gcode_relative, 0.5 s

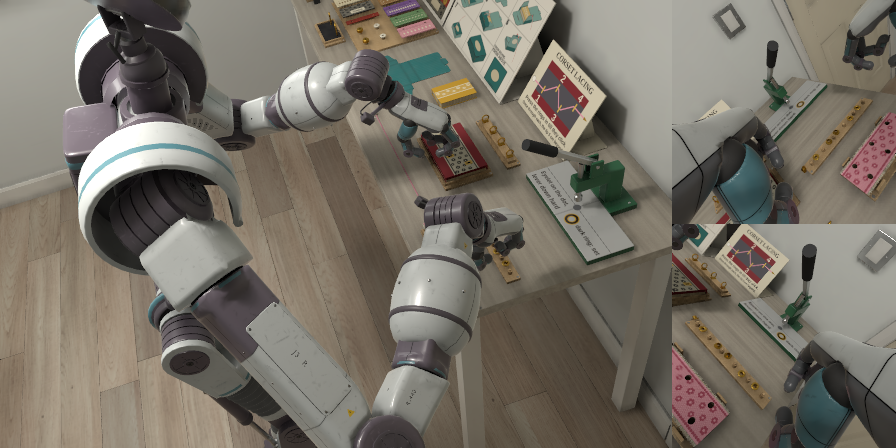R 569 -136 113, 0 0 -100, 95 31 0, 11, tips 24 36 134, 26 80 136, 8 54 93. L 540 167 156, 1 0 -100, -94 35 -1, 11, tips 25 -36 133, 26 -80 135, 8 -54 93. Base. Camera 189 -1028 1293, 6 69 -72, 95 -26 -17

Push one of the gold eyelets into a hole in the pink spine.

T1 G91 G1 X36.6 Y39.9 Z-65.5 A0.3 B-0.1 C-2.7 S10.9
T2 G91 G1 X0.0 Y0.0 Z0.0 A0.0 B0.0 C0.0 S10.5
